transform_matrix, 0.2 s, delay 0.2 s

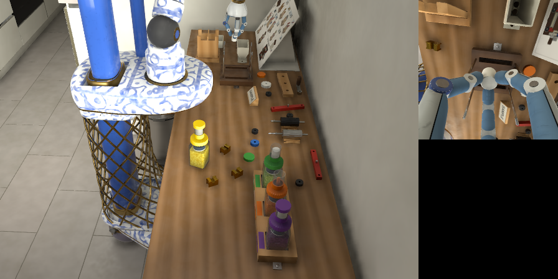R 303 402 179, -5 1 -100, 92 -38 -5, 18, tips 0 -17 146, 16 10 146, -14 8 146. Base. Camera 303 -1280 943, -5 77 -63, 100 7 1
matrix: 0.380 0.923 -0.054 0.303 0.925 -0.380 0.006 0.402 -0.015 -0.052 -0.999 0.179; gripper: 0.018; thumb: 0.000 -0.017 0.146; index: 0.016 0.010 0.146; middle: -0.014 0.008 0.146
base: 0.000 0.000 0.000

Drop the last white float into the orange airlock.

matrix: 0.264 0.963 -0.050 0.321 0.964 -0.264 -0.014 0.297 -0.027 -0.044 -0.999 0.191; gripper: 0.004; thumb: 0.000 -0.007 0.141; index: 0.003 0.001 0.139; middle: -0.002 0.001 0.140
